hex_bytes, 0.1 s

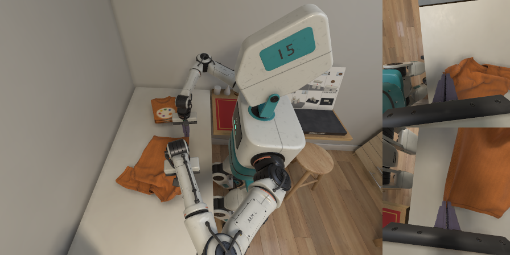R -14 825 639, 8 100 0, -100 8 -1, 3. L -12 738 310, 10 100 0, -99 10 -6, 2. Base. Camera 1675, 1 77 64, 100 -1 0

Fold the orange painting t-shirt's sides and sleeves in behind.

7FD7948228308027FFFFF803796825841809800FF3800800800
